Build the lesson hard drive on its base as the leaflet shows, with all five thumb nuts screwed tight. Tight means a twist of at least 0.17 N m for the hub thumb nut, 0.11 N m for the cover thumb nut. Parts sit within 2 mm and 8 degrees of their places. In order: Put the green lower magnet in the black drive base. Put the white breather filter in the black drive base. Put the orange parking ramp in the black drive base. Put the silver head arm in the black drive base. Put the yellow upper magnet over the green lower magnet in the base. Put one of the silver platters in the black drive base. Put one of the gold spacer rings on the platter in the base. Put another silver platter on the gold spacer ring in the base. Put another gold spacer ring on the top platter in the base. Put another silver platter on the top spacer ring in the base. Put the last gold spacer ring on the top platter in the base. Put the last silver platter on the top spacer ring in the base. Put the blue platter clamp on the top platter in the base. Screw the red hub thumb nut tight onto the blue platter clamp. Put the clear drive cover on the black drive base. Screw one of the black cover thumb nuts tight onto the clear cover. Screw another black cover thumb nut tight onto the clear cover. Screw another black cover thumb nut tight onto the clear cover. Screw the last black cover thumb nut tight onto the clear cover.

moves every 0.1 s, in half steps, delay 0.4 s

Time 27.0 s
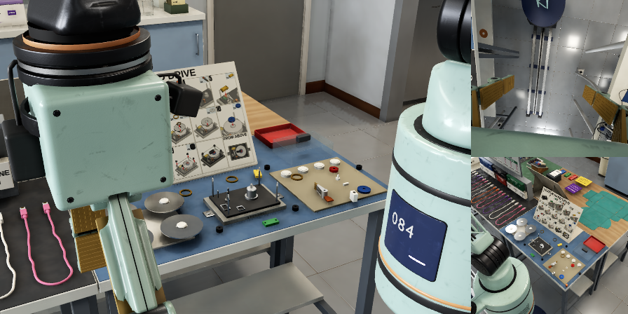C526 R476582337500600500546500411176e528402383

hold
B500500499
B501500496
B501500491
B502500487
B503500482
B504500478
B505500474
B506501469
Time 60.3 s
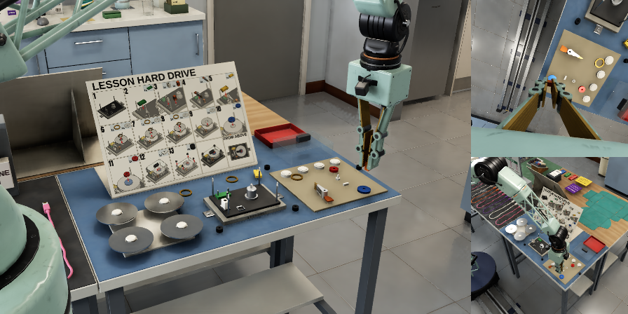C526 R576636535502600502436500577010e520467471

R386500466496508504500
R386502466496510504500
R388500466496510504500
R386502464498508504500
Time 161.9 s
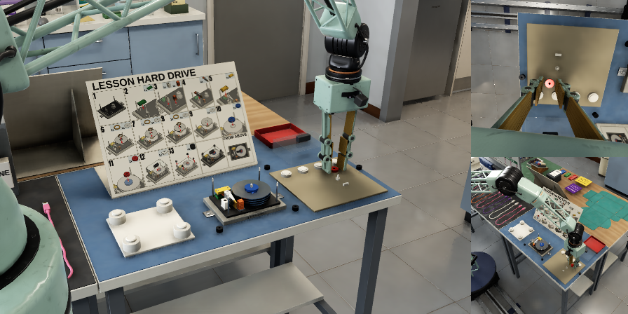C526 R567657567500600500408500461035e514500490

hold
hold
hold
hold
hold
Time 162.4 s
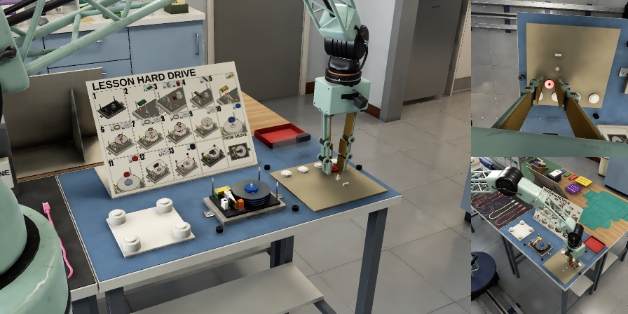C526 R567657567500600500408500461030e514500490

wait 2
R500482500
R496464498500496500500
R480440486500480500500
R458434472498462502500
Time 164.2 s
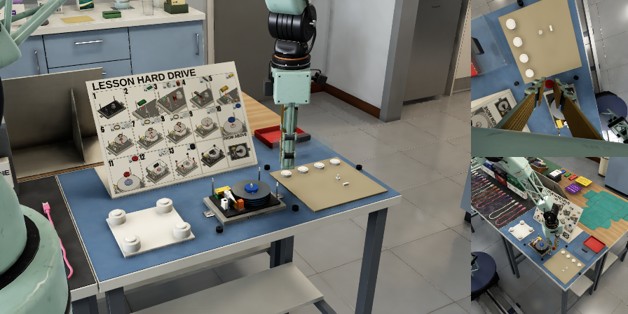C526 R527640538501600502518502402023e495456482

R462512474496462504500
R480514486496478504500
R492508494
R498504498
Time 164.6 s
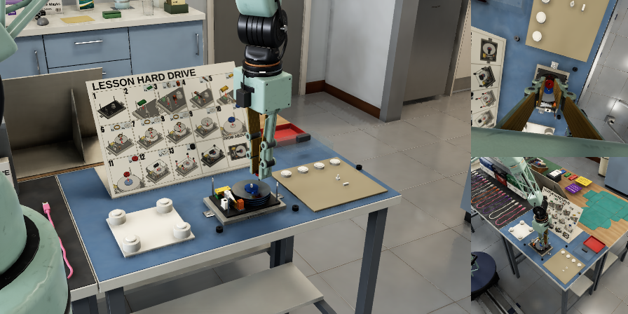C526 R512641528501600502565500424023e488449481

hold
hold
hold
hold
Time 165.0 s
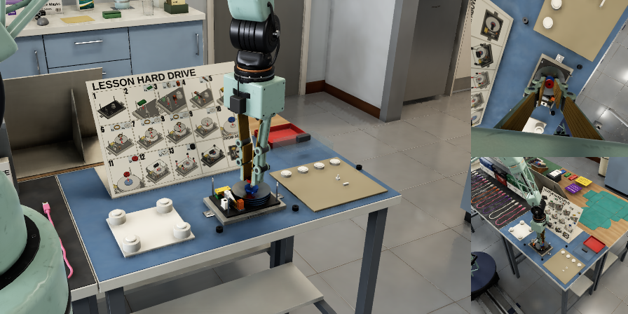C526 R509642526500600500572500430023e487450482

hold
R500504500
R502508500
R502510502
R500510502
R500510500
R500512500
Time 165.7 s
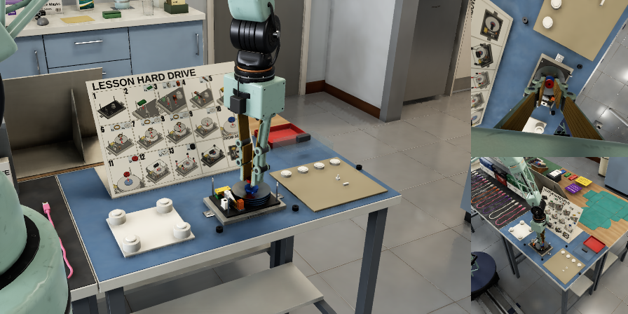C526 R509643525500600500572500430023e488451482

R500508500
hold
hold
R500502500500534498500
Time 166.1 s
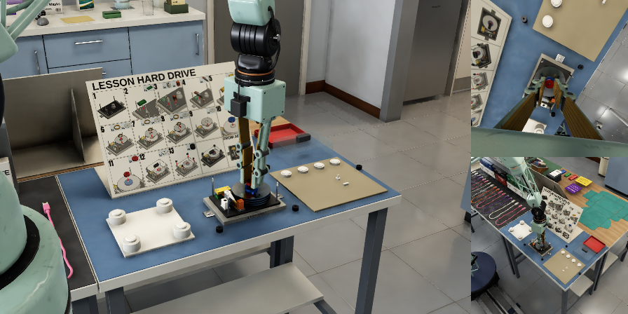C526 R509645526500600500572500430023e488453483

R500502500500568498500
R500502500502582500500
R500502500502584502500
R500502500500584502500
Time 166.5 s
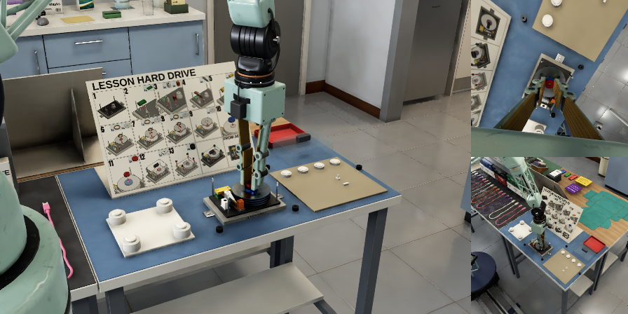C526 R509645526500600500570500429023e488453484

R500500500498584500500
R500500500500584500500
R500500500500584500500
R498500500502584502500
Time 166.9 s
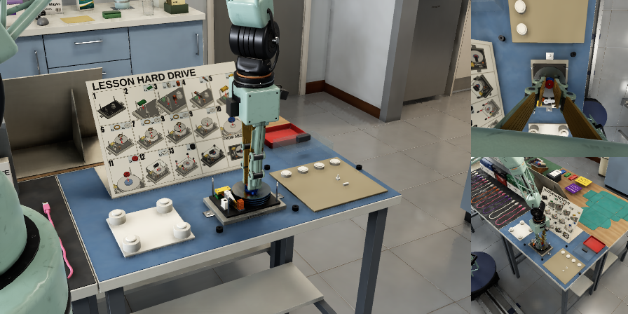C526 R510646525500600501519501402022e488453483

R498500500500584500500
R500500500500584500500
R498500500500584502500
R498500500500582502500
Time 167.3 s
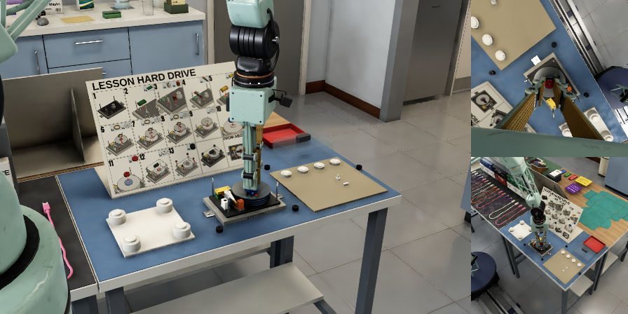C526 R510646525499600500459500409022e488453483

R498500500498582498500
R498500500498582500500
R498500500502584502500
R498500500502584502500
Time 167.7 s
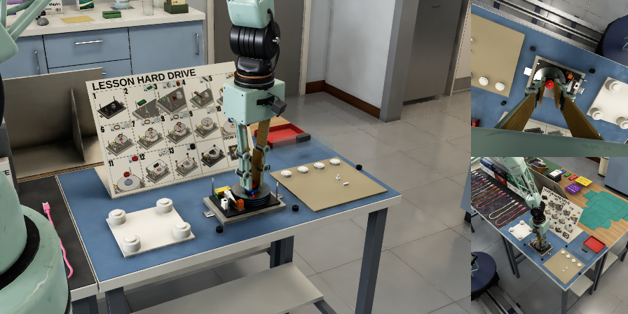C526 R509646525499600501414500449022e488452483

R500500502500584500500
R500500502498582500500
R498500502500582500500
R498500502502582500500
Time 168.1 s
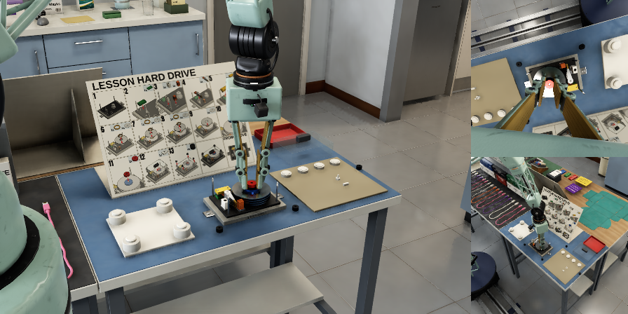C526 R509646525500600501400500507022e488452483

R500500502502582500500
R500500502500582500500
R500500502500584502500
R500500502500584502500
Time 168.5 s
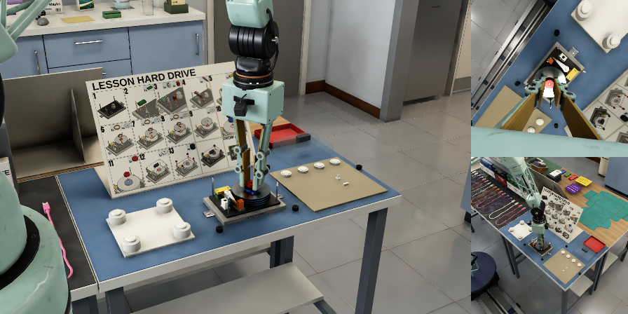C526 R509646525500600500422500563022e488453484

R500500502502582500500
R500500502500582498500
R500500502500582500500
R500500502502582502500
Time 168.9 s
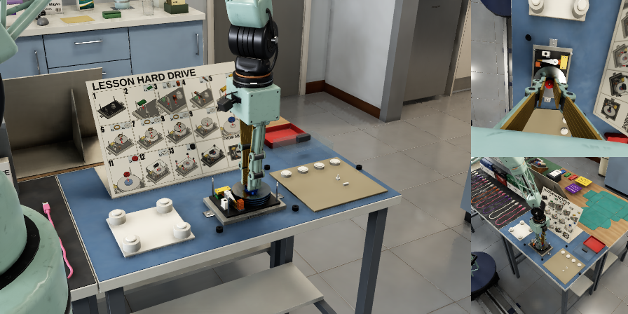C526 R509646525500600500464500593022e488453484

R500500502502584502500
R502500502500584498500
R502500502498582498500
R500500502502582500500
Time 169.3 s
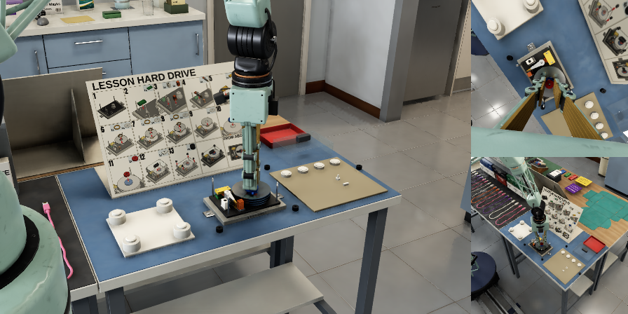C526 R509646525500600500531500595022e488453483

R500500502504582502500
R502500502500582498500
R502500500498582498500
R500500500500584500500
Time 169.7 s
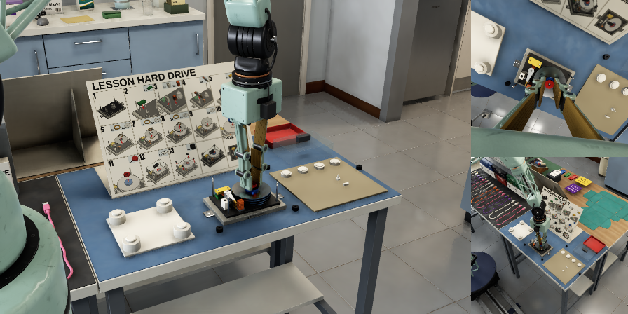C526 R509646526500600500580500560022e488453484

R500500500504574502500
R500500500500542500500
hold
hold
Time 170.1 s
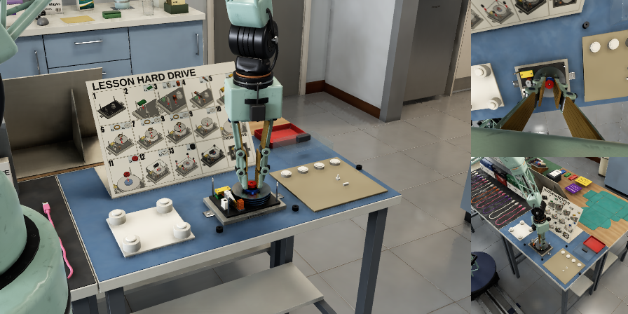C526 R509646526501600499600500504022e488453484

hold
R500500500502500500515
R500500500498500500508
hold
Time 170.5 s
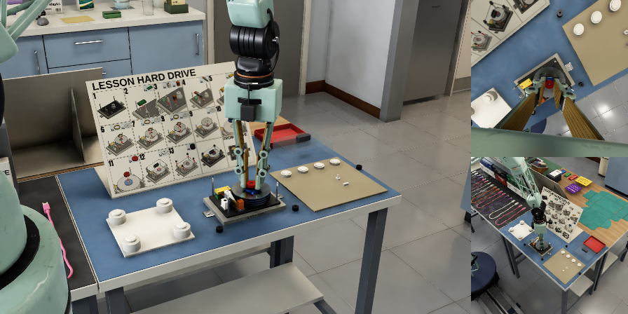C526 R509646526500600499597499477022e488453484

R500500500
hold
hold
R500500500500490500500
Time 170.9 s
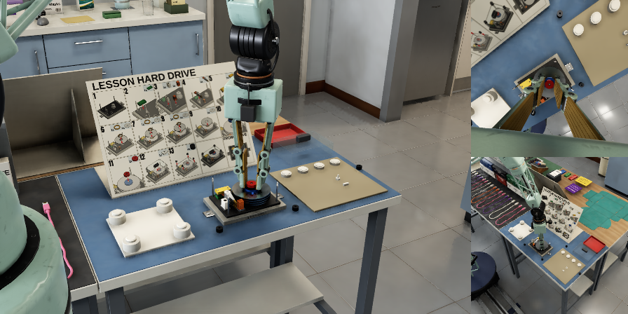C526 R509646526500600501597500477034e488453484

R500500500500460500500
R500500500500430500500
R500500500500416500500
R498498500500414500500
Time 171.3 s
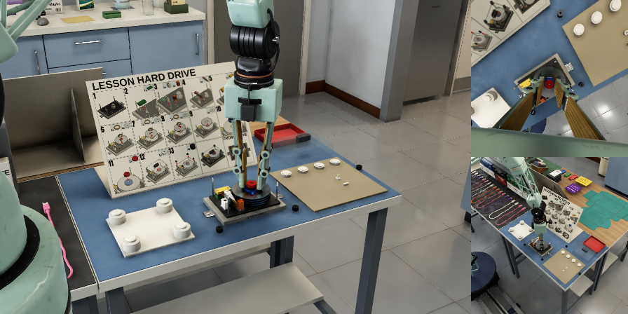C526 R509646526500600500597500477030e488453484

R498498498500416500500
R500500498500416500500
R502500498500416500500
R500500500500416500500
